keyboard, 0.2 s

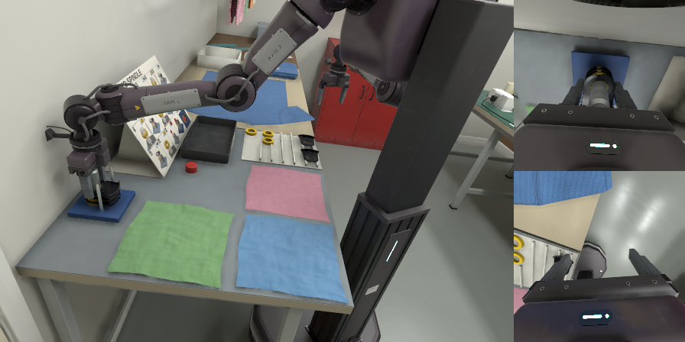R 376 458 1311, 0 100 0, 91 0 42, 110. L -361 541 674, 0 100 0, 4 0 100, 57. Base. Camera 606, 7 55 84, 99 -12 0

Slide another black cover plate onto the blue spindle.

L> z11
